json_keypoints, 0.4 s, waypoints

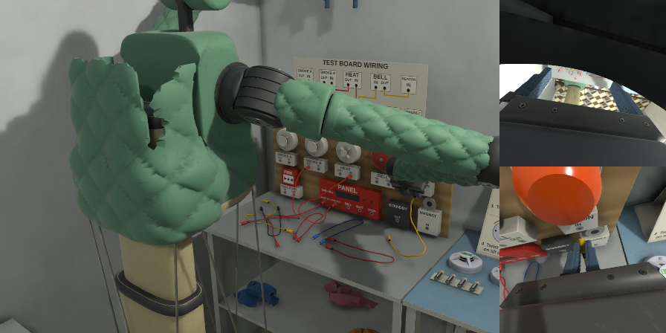R 754 -352 183, 72 1 -70, 1 -100 0, 10. L 885 34 811, 0 0 -100, 0 -100 0, 110. Camera -861 -1031 921, 70 63 -34, 65 -76 -6
{"right": {"points": [667.7, -352.3, 266.4, 753.5, -336.6, 182.6, 753.8, -366.8, 182.6]}, "left": {"points": [885.6, 33.7, 930.6, 885.2, -31.0, 810.4, 885.2, 99.0, 810.8]}}

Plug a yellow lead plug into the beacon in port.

{"right": {"points": [666.4, -350.5, 268.2, 752.4, -339.8, 184.6, 752.6, -359.8, 184.6]}, "left": {"points": [882.6, 34.4, 932.6, 882.3, -30.3, 812.4, 882.3, 99.7, 812.7]}}
